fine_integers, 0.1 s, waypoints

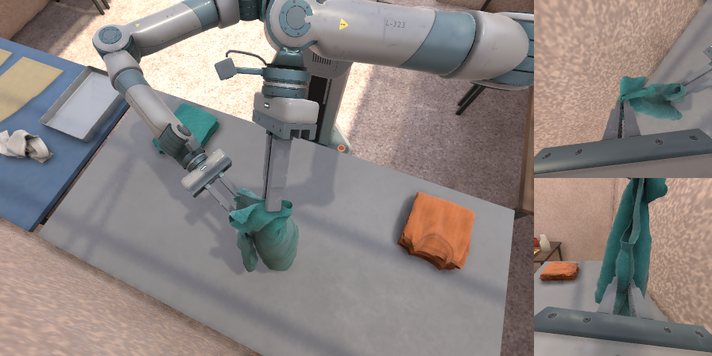R 708 28 310, 37 89 -27, 92 -38 0, 23. L 725 119 550, 71 15 -69, -47 -62 -63, 5. Base. Camera 855 193 979, -35 -21 -91, -39 92 -6
70752,2836,30967,-17323,-11535,-13077,2254,72522,11895,54989,-23117,10133,-8873,548,0,0,0

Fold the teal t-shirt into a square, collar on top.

70814,2814,30983,-17364,-11498,-13144,1254,72501,11915,54959,-23114,10127,-8881,718,25,12,-2
